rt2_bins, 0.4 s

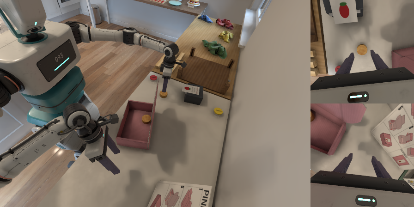R 500 -281 147, 37 -9 -93, 40 -89 24, 76. L 600 261 88, 0 0 -100, 6 -100 0, 66. Base. Camera 652 -439 740, -9 63 -77, 97 24 8

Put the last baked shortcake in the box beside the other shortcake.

0 128 128 128 128 128 128 103 128 129 100 128 129 128 118 128 128 128
